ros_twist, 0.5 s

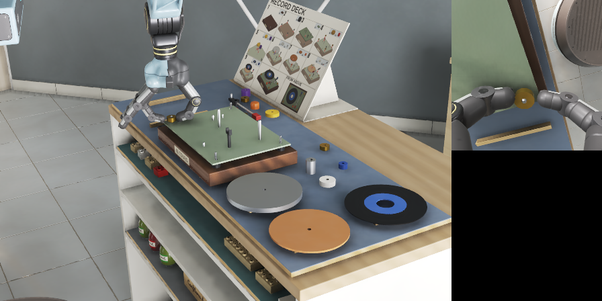R 510 67 75, 0 0 -100, -99 13 0, 27, tips 0 -27 158, 30 123 158, 0 23 160, -30 121 160. Base. Camera 291 -1661 795, 19 89 -42, 97 -22 -4

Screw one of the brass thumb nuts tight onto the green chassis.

twist: {linear: {x: 0.001, y: 0.000, z: -0.001}, angular: {x: 0.00, y: 0.00, z: -1.06}}
gripper: {position: 0.003}
thumb: {thumb_x: 0.000, thumb_y: 0.042, thumb_z: -0.022}
index: {index_x: 0.000, index_y: -0.024, index_z: 0.019}
middle: {middle_x: 0.000, middle_y: -0.057, middle_z: -0.040}
ring: {ring_x: 0.000, ring_y: -0.023, ring_z: 0.018}
cmd_vel: {linear: {x: 0.000, y: 0.000}, angular: {z: 0.000}}
